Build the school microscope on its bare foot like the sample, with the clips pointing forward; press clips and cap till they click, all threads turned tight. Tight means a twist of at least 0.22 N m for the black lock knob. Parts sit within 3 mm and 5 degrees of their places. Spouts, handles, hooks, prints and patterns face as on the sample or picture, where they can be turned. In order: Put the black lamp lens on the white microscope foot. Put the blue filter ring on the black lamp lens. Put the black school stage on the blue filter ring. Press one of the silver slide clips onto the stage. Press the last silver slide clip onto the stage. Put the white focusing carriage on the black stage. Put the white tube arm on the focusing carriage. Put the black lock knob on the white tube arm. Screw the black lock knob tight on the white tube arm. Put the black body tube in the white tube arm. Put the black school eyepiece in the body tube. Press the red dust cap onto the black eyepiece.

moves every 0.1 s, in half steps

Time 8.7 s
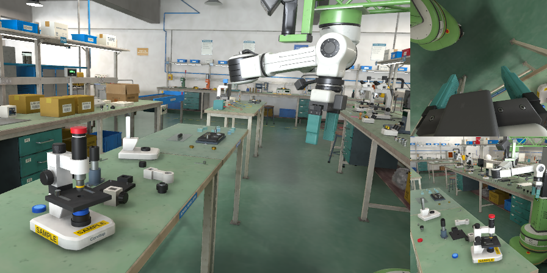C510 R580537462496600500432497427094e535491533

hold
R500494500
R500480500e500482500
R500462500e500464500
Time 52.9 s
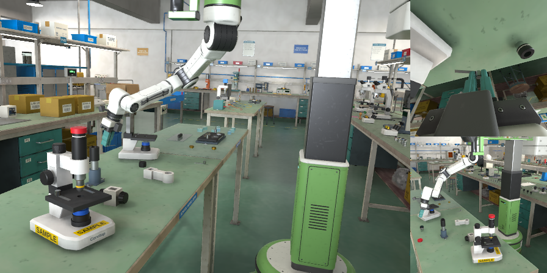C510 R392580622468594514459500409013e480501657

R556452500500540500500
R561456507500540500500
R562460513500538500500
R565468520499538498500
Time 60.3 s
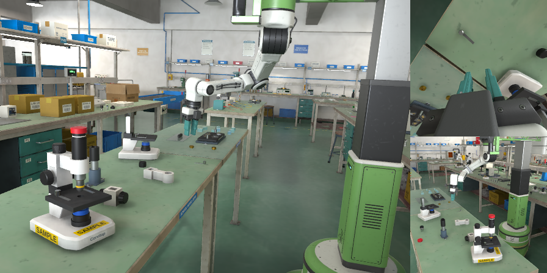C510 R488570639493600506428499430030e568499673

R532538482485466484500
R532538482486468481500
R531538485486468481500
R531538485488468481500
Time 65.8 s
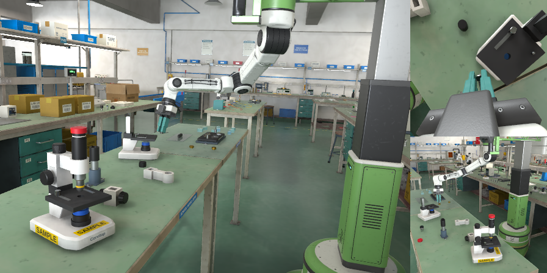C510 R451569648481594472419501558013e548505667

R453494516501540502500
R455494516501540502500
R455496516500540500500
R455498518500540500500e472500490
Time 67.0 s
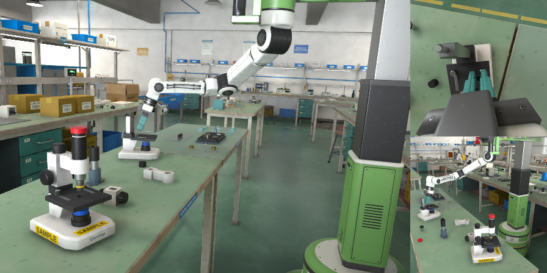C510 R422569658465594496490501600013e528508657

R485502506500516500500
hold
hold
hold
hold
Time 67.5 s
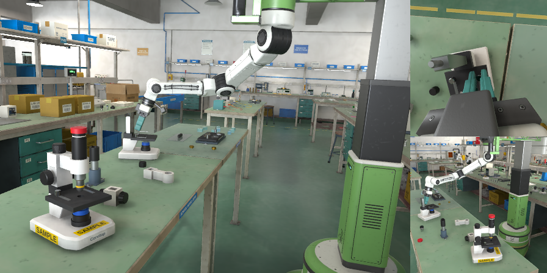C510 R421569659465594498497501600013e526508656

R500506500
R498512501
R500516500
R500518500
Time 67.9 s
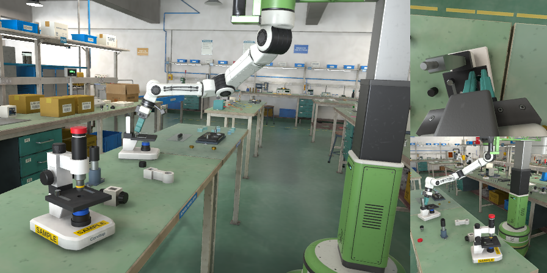C510 R420572659465594498497501600013e526509655

R500520500e499502498
R500522500
R500522500
R500528500
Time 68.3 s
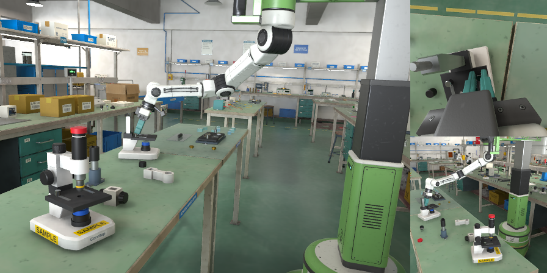C510 R420573659465594498497501600013e526509655

R502530499502500499500
hold
hold
R500516500501500498510
R500504500
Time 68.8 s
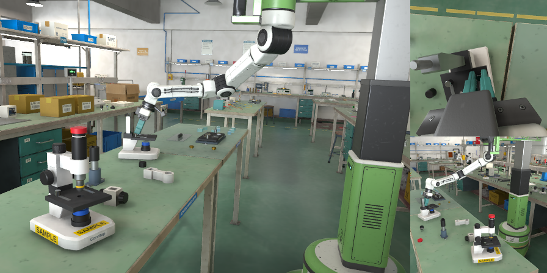C510 R420573659464593498497501600013e526509655

R500502500
hold
hold
hold
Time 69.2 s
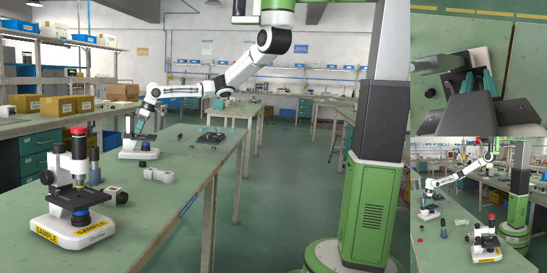C510 R420574659465594499497500600023e526509655

hold
R500498500
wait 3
R508480500
R515462495500500500540
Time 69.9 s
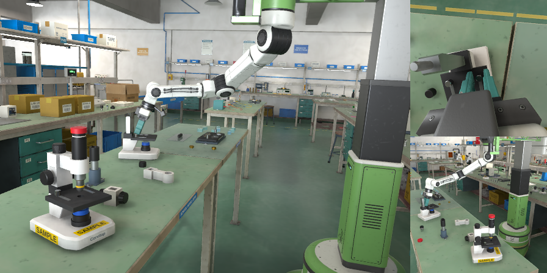C510 R421573659465594499497500600023e527509655

R514464477498494501540
R511480447498488501540e511498507
R510492416500480500540
R511494397500476500539
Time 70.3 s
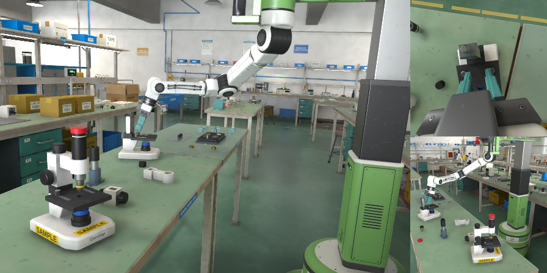C510 R423567649465594496489500599034e530509657

R509496384500474500500
R509496383500474500500e490510486
R509498383500472500500e485508486
R509498383500472500500e480508481
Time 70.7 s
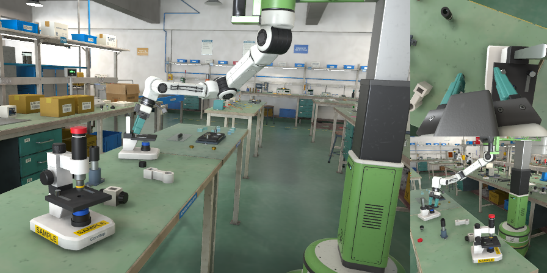C510 R425566625466594489470500595064e528512654

R509500383500472500500e477508478
R509500384498474501500e474506474
R511502384498474501500e471506473
R511502384500474500500
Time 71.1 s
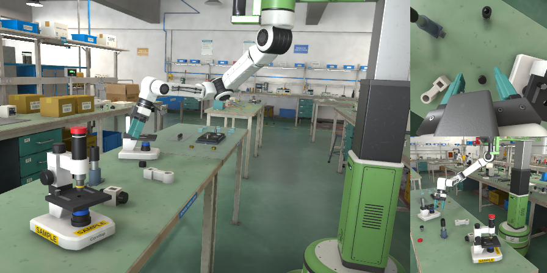C510 R427567601469593483452500588064e522513649

R509502384500474500500
R509502384498474501500
R511504384498472501500e461500460
R511504384498472501500e458496456
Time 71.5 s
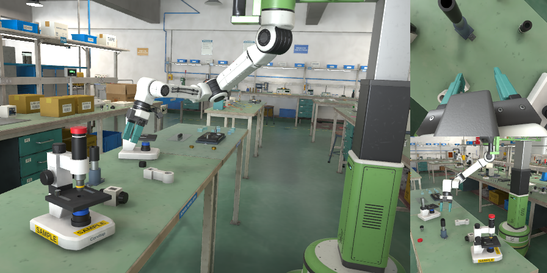C510 R429567576473593477436501577064e514514640

R509506384501474502500e457496452
R511508384501474502500e457498446
R512510386500474500500e456496442
R510510386498474501500e458496437
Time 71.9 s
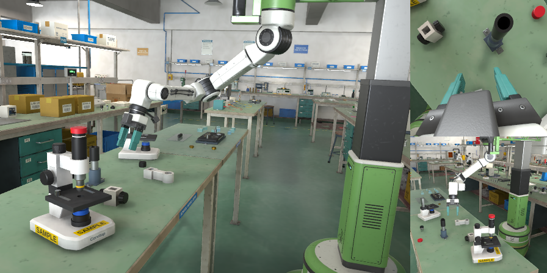C510 R431569552477593472422500563064e505513629

R510514386498474501500e459494433
R512516386498472501500
R510522388500472500500
R511526390498474501500
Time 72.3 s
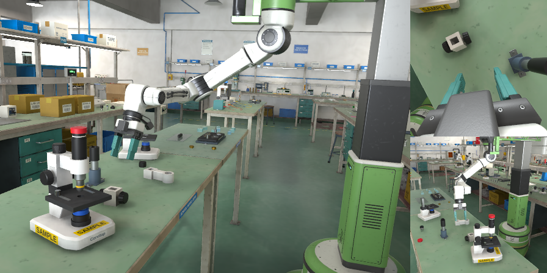C510 R433573528483593467411500546064e496512614

R511532397498476501500
R512538407499476502500e478494421
R508536429501482502500
R505526455500488500500
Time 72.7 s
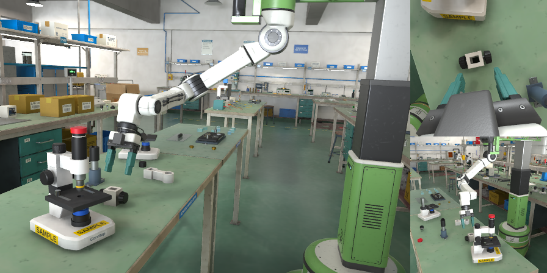C510 R435580509488593465405500531064e492511597

R502514479498494501500
hold
R500500500
R500500500500500500500
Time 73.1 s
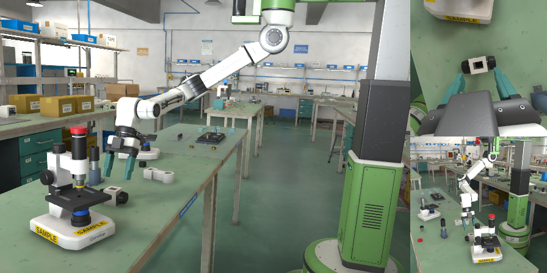C510 R435582506489593464404500529064e492511595

hold
hold
R498518494
R496536487500500500460
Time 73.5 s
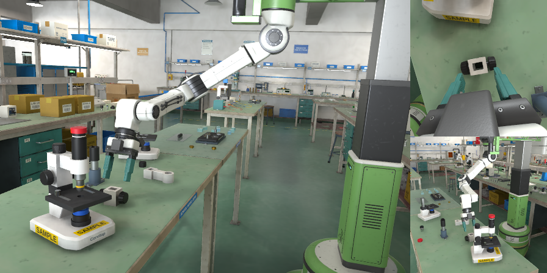C510 R435585505489593464404500528064e492512593

R497542482500500500460
R496534487500500500460
R498520492
R499506498500500500460
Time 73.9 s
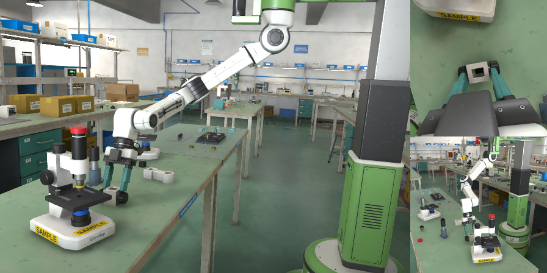C510 R434591502490593464404500528047e493513587

R500498500500500500460
R500498500500500500460
R500498500500500500490
R500498500500500500490
R500498500500500500490
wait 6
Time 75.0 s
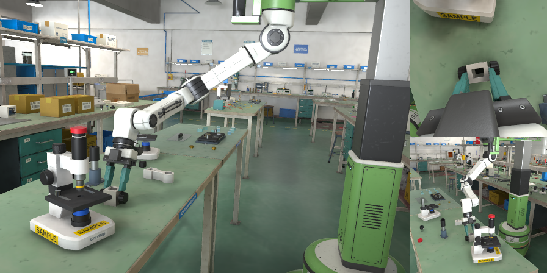C510 R434591502490593464404500528044e493513587

R501474504501502502500
R500450513500506500500
R493434540500514500500e492486559
R487434569500520500500e498490578
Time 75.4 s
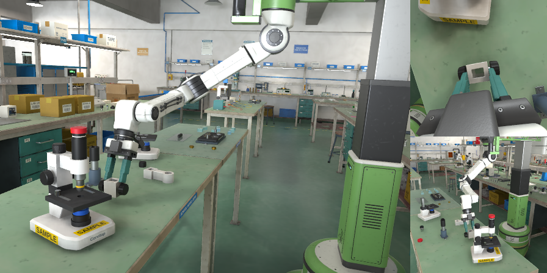C510 R434583506488593465406500533044e492512594

R485438590500524500500e510496589
R486446598499524498500e516498587
R485450603500524500500e521498584
R485452603500526500500e523498579
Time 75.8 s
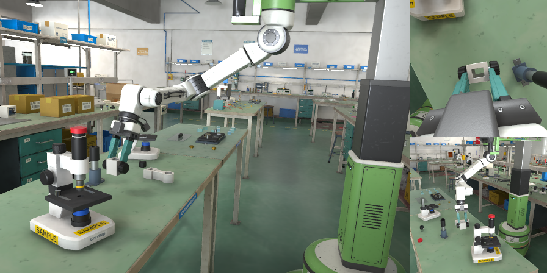C510 R430571526482593468413500549044e495511612

R485454603500526500500e526496574
R485456603500526500500e527494569
R483456605500524500500e526492565
R483456605499524498500e527490563
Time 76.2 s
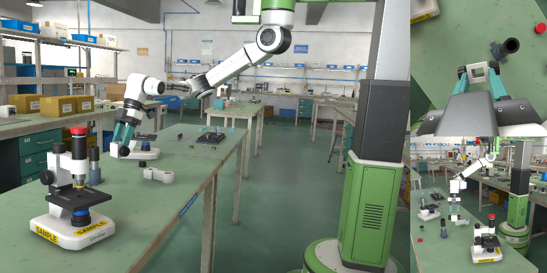C510 R427562548476593472424500564044e500510627

R483456605499526498500e528488558
R485456605500526500500e529488554
R485458605500526500500e528488552
R485460605500524500500e527486548
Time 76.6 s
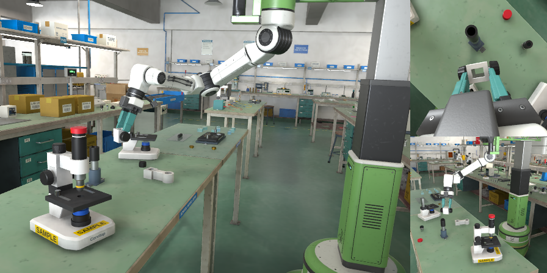C510 R424553570471593476437500578044e507508638

R484460607500524500500e526484546
R484460607500526500500e525482543
R484462607500526500500e524482539
R484462607500526500500e524480537
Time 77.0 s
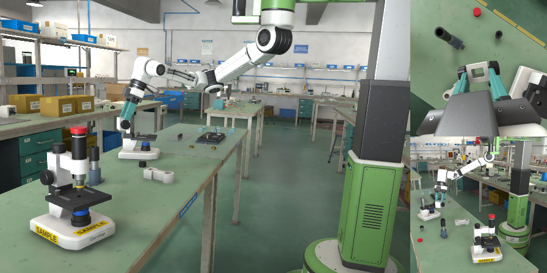C510 R421545592468593482452501588044e512504647

R485464609500526500500e523480535
R486466608500524500500e520480532
R486466608500524500500e517478528
R485468609502526499500e516478526
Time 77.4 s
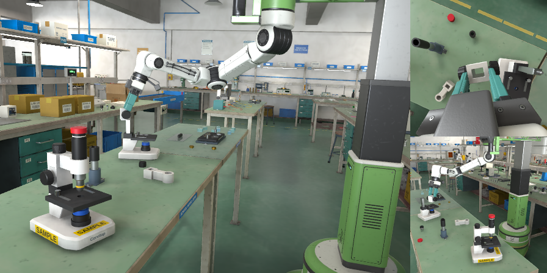C510 R418538615465593488469501595044e516500654

R485474611502526499500e513478523
R485478609501526502500e513480521
R486482608501524502500e510480518
R488490600500522500500e506484513
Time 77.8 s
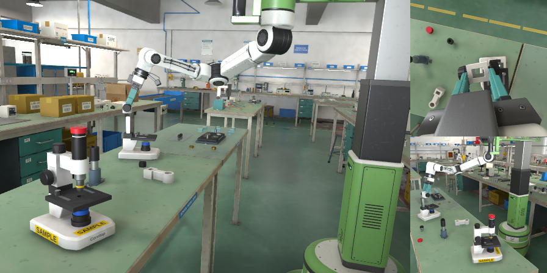C510 R415534638463593495487501599044e519496659

R490496578500518500500e502488508
R493500552500512500500
R495500526501506502500
hold
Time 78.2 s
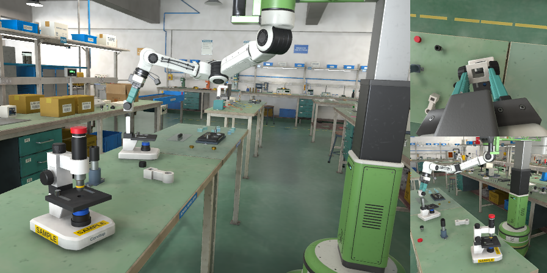C510 R413534650463593498496501600044e519494660

hold
R502498499
hold
hold
R500504500
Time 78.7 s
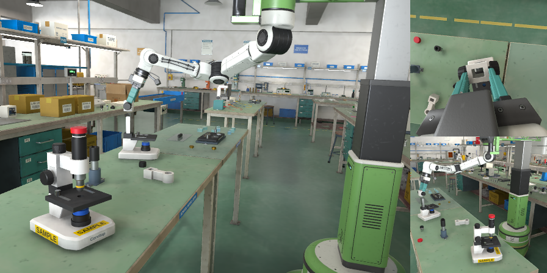C510 R413534651463593498496501600044e519494660

R500512500
R502524499
R502530499
R500530500
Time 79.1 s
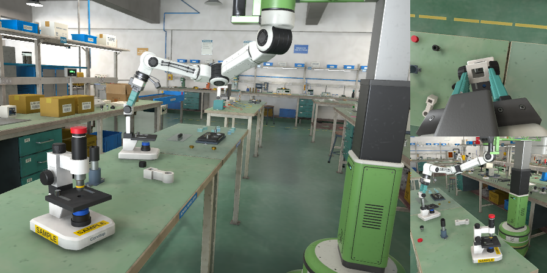C510 R413538651463593498496501600044e520497659

R500526500
R502534499
R502544499
R500558500e501520489
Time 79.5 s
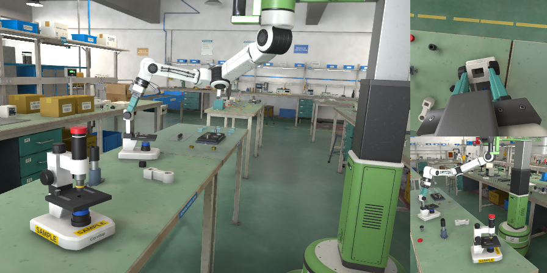C510 R413546650462593498496501600044e521501657

R500564500e500520487
R501558502e500522487
R502546501e502518491
R502530501
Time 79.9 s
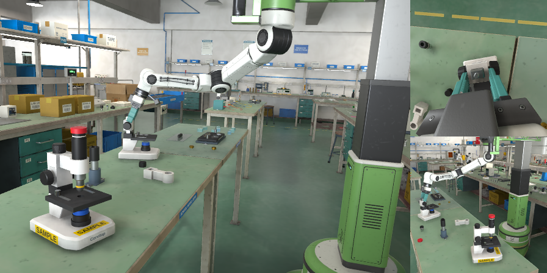C510 R413558650463593498496501600044e521505654

R501520502
R501510502
hold
hold
R500498500
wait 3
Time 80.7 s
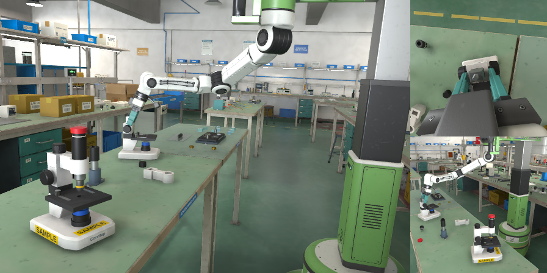C510 R413561650463593498496501600044e521506654

hold
hold
hold
hold
R500500500500500500514
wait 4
